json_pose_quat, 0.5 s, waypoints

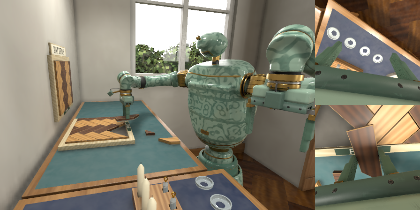R 519 -287 82, -1 0 -100, -18 -98 0, 49. L 482 456 214, -1 1 -100, 0 100 1, 110. Base. Camera 949 612 378, -57 -79 -23, -81 58 3
{"right": {"position": [0.519, -0.287, 0.082], "rotation": [0.002, 0.996, -0.092, -0.006], "gripper": 0.049}, "left": {"position": [0.482, 0.456, 0.214], "rotation": [0.006, 0.001, -1.000, -0.003], "gripper": 0.110}, "base": [0.000, 0.000, 0.000]}

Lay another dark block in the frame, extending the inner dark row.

{"right": {"position": [0.583, -0.249, 0.068], "rotation": [0.000, 0.979, 0.202, -0.001], "gripper": 0.039}, "left": {"position": [0.482, 0.456, 0.213], "rotation": [0.006, 0.001, -1.000, -0.002]}}
